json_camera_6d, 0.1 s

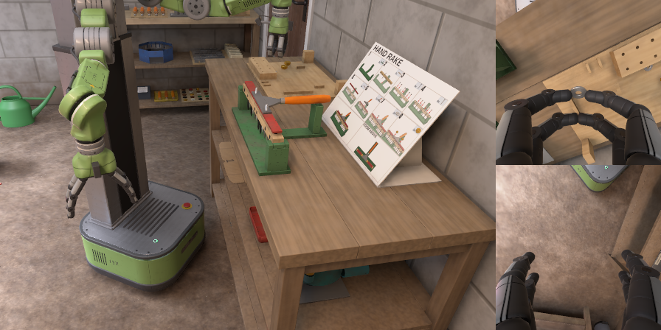R -358 90 975, -4 84 54, 90 -20 38, 126, tips 18 -74 147, 18 74 147, -18 74 147, -18 -74 147. L 110 -412 1507, -4 84 55, 27 -52 81, 16, tips 18 16 131, 18 -16 131, -18 -6 130, -18 6 130. Base. Camera 1399, 4 -84 -54
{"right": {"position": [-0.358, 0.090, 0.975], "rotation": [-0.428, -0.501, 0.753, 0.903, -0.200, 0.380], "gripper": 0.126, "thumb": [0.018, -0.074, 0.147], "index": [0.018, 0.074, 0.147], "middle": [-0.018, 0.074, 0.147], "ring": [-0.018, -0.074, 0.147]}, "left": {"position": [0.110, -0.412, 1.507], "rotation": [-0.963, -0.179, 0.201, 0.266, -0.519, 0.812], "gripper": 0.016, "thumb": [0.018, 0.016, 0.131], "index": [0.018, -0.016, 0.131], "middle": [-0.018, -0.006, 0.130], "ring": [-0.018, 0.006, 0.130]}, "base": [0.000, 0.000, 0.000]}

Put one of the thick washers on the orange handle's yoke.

{"right": {"position": [-0.359, 0.090, 0.975], "rotation": [-0.427, -0.500, 0.753, 0.903, -0.200, 0.380], "gripper": 0.126, "thumb": [0.018, -0.074, 0.147], "index": [0.018, 0.074, 0.147], "middle": [-0.018, 0.074, 0.147], "ring": [-0.018, -0.074, 0.147]}, "left": {"position": [0.106, -0.390, 1.453], "rotation": [-0.927, -0.233, 0.294, 0.372, -0.485, 0.791], "gripper": 0.001, "thumb": [0.018, 0.012, 0.129], "index": [0.018, -0.011, 0.128], "middle": [-0.018, -0.003, 0.128], "ring": [-0.018, 0.003, 0.128]}, "base": [0.000, 0.000, 0.000]}
